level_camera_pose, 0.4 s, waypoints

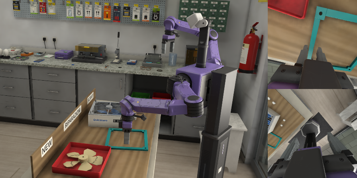R 268 337 2001, 0 100 0, 66 0 75, 94. L -4 719 1315, 0 100 0, 1 0 100, 31. Base. Camera 787, 1 31 95, 100 -5 0
R567584750500600500566500575094 L499680579500600500501500600031 B500500500

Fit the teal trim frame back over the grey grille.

L499690579500600500501500600031
